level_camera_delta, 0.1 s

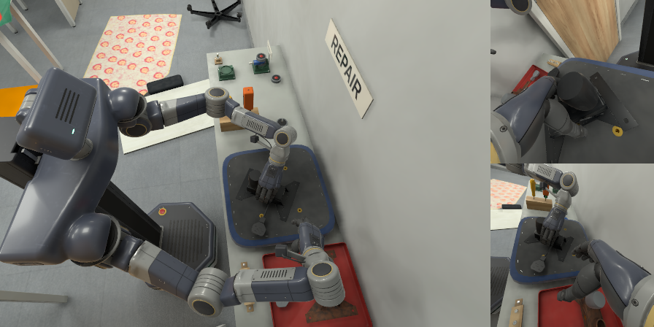R 121 794 187, -32 94 13, 37 0 93, 88, tips 15 -5 124, 21 98 126, 4 99 126, -12 99 122, -27 96 106. L 54 940 422, -6 100 3, 38 0 92, 88, tips 15 5 124, 21 -98 125, 4 -99 125, -12 -99 121, -28 -96 107. Base. Camera 1039, -2 87 49, 100 2 0

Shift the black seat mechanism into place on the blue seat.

R500500500t500499501r500500500l499503498 L502473500500500500501t500501499i500500500m500500500r500500500l499497499
